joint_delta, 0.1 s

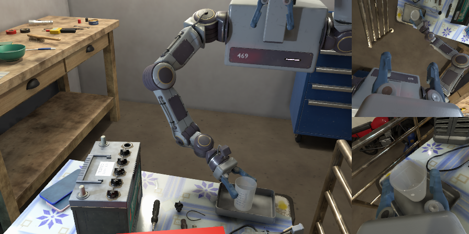R joints 65 29 40 88 -44 9 72, 392 -37 69, 54 77 -34, 82 -57 0, 72. L joints 157 -12 31 64 -74 -92 107, 311 -21 526, 0 0 -100, 0 -100 0, 72. Torso joints 497. Base. Camera 1138 -69 699, -85 -20 -48, -23 97 1

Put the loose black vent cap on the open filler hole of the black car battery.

R591590435621515469450494 L499500501499501499500500 B500500500
